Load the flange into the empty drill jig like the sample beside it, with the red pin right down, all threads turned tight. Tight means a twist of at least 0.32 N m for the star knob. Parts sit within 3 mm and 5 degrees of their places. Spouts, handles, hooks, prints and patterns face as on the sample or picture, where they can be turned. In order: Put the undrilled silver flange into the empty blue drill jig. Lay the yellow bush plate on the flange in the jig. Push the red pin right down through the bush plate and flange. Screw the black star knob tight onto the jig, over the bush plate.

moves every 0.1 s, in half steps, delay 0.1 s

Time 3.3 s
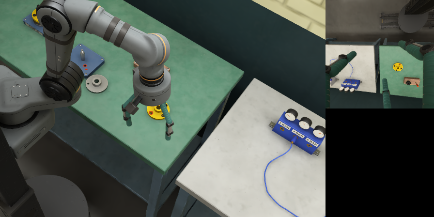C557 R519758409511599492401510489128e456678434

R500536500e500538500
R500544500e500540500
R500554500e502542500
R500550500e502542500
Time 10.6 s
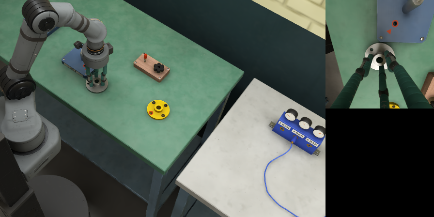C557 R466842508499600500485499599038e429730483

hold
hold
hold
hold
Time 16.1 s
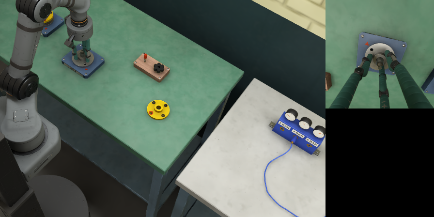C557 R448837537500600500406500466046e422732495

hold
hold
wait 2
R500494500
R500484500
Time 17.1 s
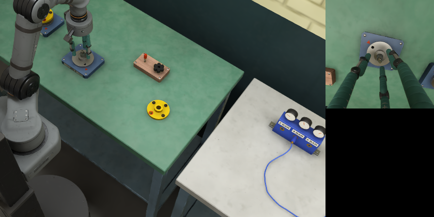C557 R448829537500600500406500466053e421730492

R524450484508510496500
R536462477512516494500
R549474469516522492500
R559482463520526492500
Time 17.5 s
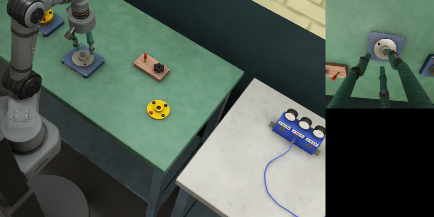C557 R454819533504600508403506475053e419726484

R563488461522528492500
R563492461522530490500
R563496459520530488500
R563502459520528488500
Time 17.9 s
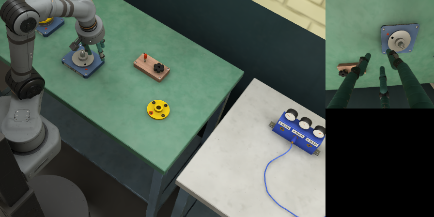C557 R468817525514596523401514498053e417723474

R563506461520526488500
R563510461520528488500
R563510459520528488500e502500492
R563510457518528492500e512500500
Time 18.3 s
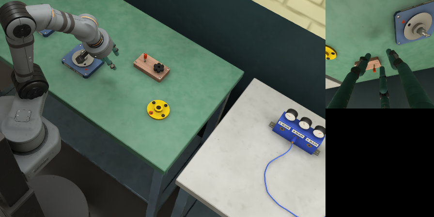C557 R481818516527590534405521521053e416723468

R561512457512528498500
R563512457504528506500
R561514457496526514500
R559514457492526518500
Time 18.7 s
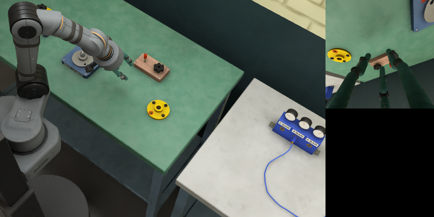C557 R495821506533588533411518542053e422723468

R559514455488528520500
R559516455486528520500
R561518453488528520500
R559520455488528522500
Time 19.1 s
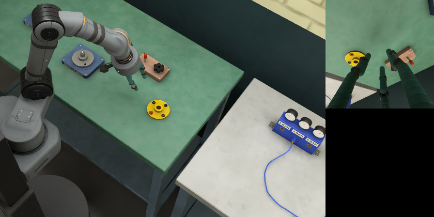C557 R508824497524595519419509558053e438725470

R559524455490528522500
R557526457490528520500
R555528459490528520500
R553528461490526518500
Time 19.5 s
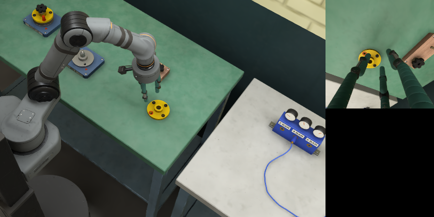C557 R520829487511599507432502574053e458731471

R545528467492520514500
R532526477494514510500
R516520486496508506500
R506514494498504502500
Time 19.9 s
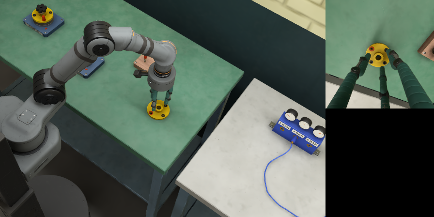C557 R529835481500600500443500582053e474738470

hold
hold
hold
R502504500
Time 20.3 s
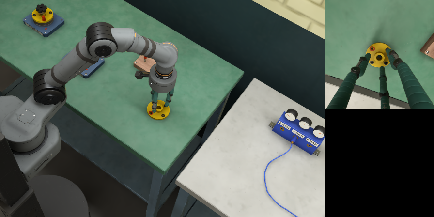C557 R529836480500600500444500583053e476740470

R504506498
R504510498
R504514498
R502518500
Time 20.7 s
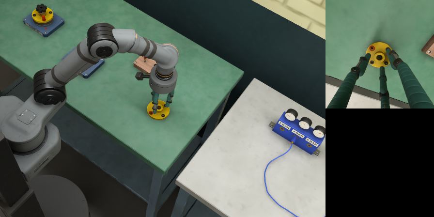C557 R530838480500600500444500583053e477740470

R502518500
R500514500
hold
R500502500
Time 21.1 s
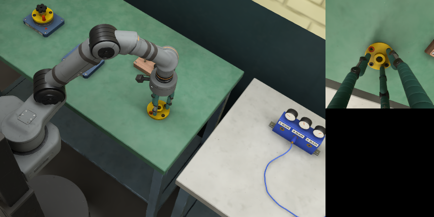C557 R530842480500600500444500583053e479742470

hold
R500500500502500500460
R500500500502500500460
R500500498500500500460
R500500500500500500460
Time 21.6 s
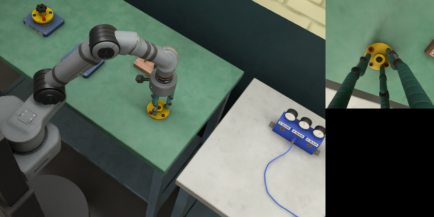C557 R530842480500600501444499583049e479742470

R500500500500500500460
R500500500500500500465
hold
hold
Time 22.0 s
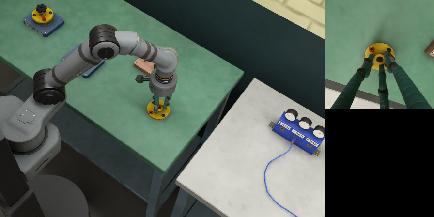C557 R530842480500600501444499583034e479742470

hold
hold
hold
hold
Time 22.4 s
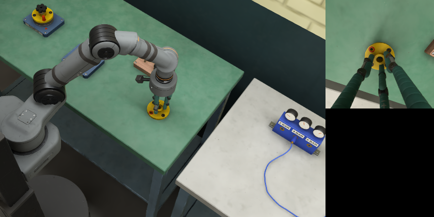C557 R530842480500600501444499583033e479742470

R500494500
R498486502
R488476510500494500500
R474470518500488498500
R455466531500480500500
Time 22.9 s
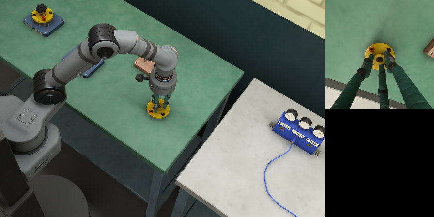C557 R529839480500600501443499582033e477741470

R441466541498472500500
R429470549498468500500
R423474553500466502500
R421476555500464502500
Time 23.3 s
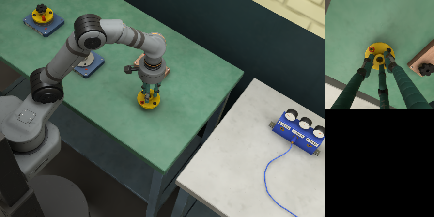C557 R518833489501600500428501570033e465735474

R423476555500464502500
R423476555500464502500
R423476553500464502500
R423476553500464500500e438490517
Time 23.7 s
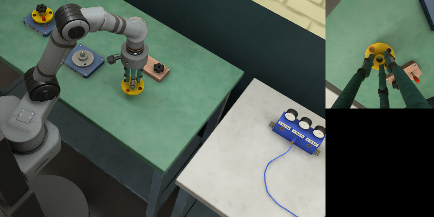C557 R501828501500600500412500548033e452730478

R423474555500462500500
R421474555500464500500
R423476555500464502500
R423478553500464502500
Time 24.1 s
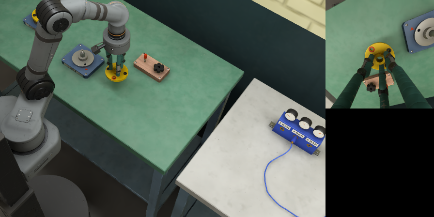C557 R484823512501600500402501522033e439728481

R423478555500464500500
R421480555500464500500
R423484555500464502500
R425490553500466502500
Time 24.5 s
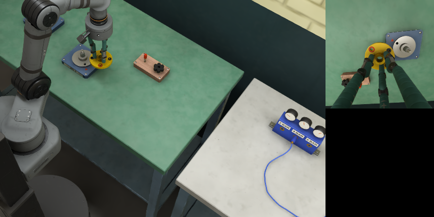C557 R467819524501600500400501494033e429726483

R429496551502466502500
R439502541502472500500
R456506529502480500500
R476508516500490502500
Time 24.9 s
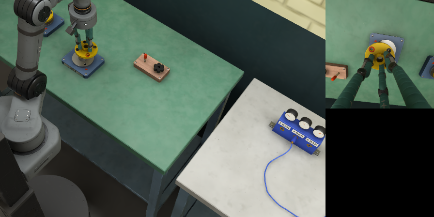C557 R451818535501600500405501470033e423727487

R492506508500496502500
R498502502
hold
hold
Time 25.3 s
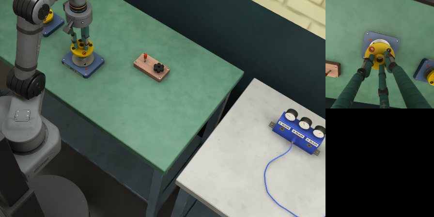C557 R448820537500600500406500465033e422727489

hold
R502502500
R500506500
R500512498
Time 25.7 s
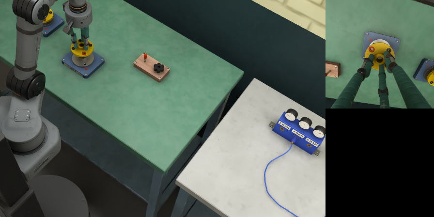C557 R448820537500600500406500465033e422727489

R500518498500498500500
R500520500
R498520500
R498520498
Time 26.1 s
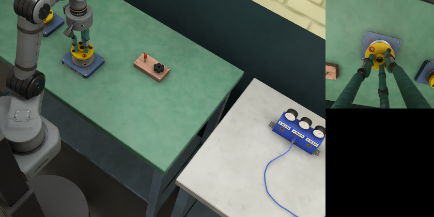C557 R448824537500600500406500465033e422728490

R500518498
R500516500
R500514500
R500510500
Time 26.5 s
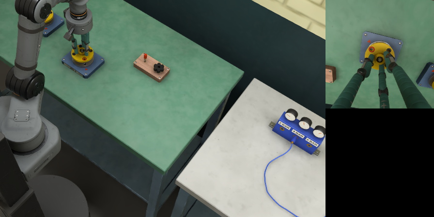C557 R448829537500600500406500465033e423729491

R500506500
R500504500
hold
R500502500
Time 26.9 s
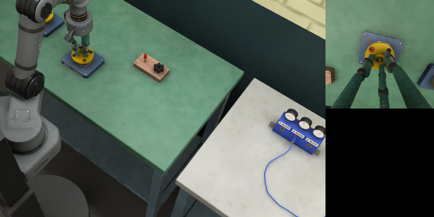C557 R448831537500600500406500465033e423729492

hold
hold
R500498500
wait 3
R500500500500500500516
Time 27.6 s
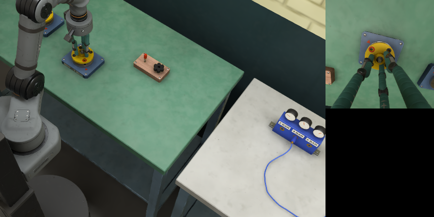C557 R448831537500600500406500465033e423729492

hold
hold
hold
hold
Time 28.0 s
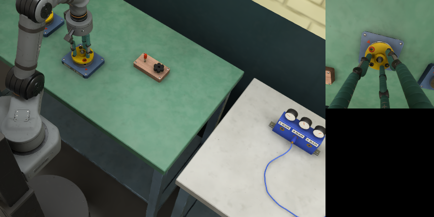C557 R448831537500600500406500465050e423729492

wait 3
R500494500
R502486500
R504472500502500498500
R508462500506500498478
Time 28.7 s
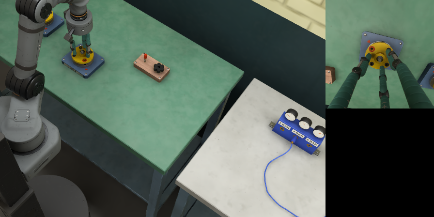C557 R448829537500600500406500465050e423729492

R518456500510500494500
R530460502516500492500
R544470505524500488500
R556478505528500486500
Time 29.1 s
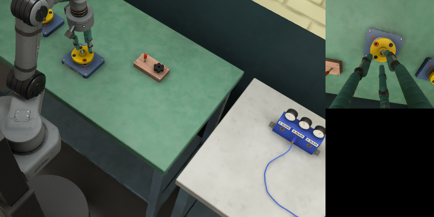C557 R452821537504600508407506465039e421726485

R560482505530500484500
R562488505532500483500
R562492505532500481500
R562494505530502478500
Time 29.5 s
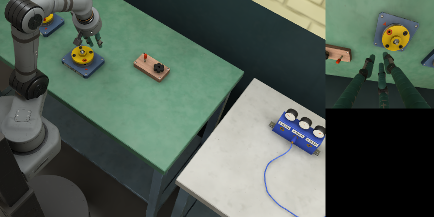C557 R464817539515594530408525468028e420724475

R560496505526502480500
R562498503522502480500
R564500499512502486500
R562502499500500496500
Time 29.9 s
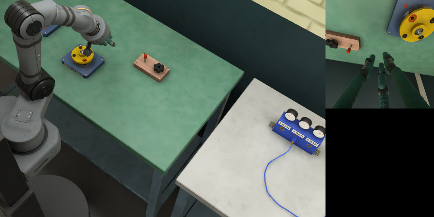C557 R478816540529583548413544476028e422723469

R558502503488500506500
R556504501476500512500
R558506497470502516500
R560508495468502515500
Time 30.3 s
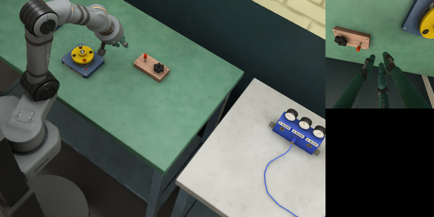C557 R491816539527587541412540473028e432724475

R560512495470500518500
R558516497472500520500
R556518497472500520500
R552520499474500520500
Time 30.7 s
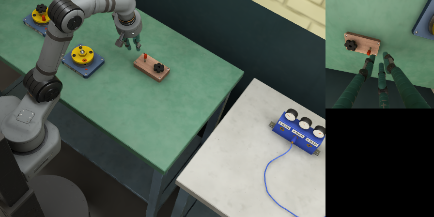C557 R503819538514597519408520466028e451731487

R542520501480500516500
R532520501486500512500
R518516500494500506500
R508512500498500502500
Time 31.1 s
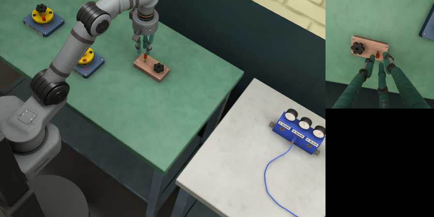C557 R513823538501600502407502464028e469745496

R500506502
hold
hold
hold
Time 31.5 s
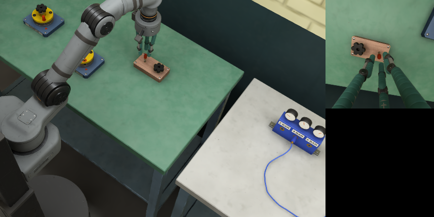C557 R514825538500600500407501464028e471747497

R502502500
R502506502
R504510504
R504514504
R502520502
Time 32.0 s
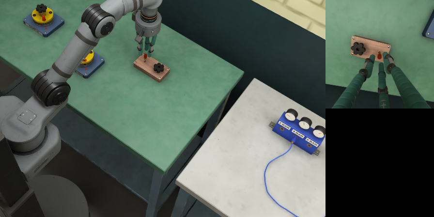C557 R514826538501600501407501464028e471747498

R500522500
R500520500
R500516500
R500512500
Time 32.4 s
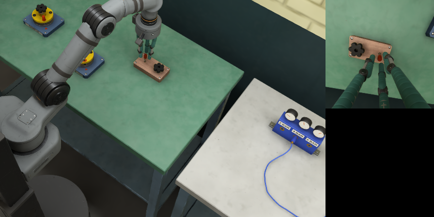C557 R515831539501600501407501464028e472748498

R500508500
hold
hold
R502500500500500502472
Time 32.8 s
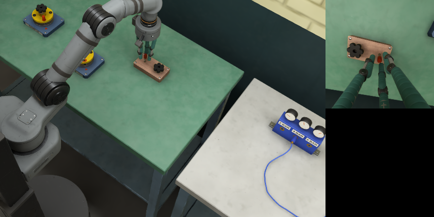C557 R514832539501600501407501464028e472749499

hold
hold
R498500500
hold
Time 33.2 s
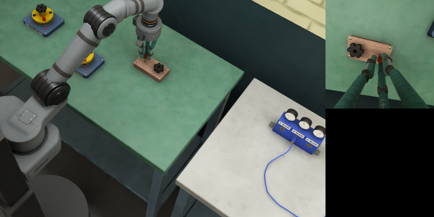C557 R515832539500600501407500464015e473749499

hold
R500500500
hold
hold
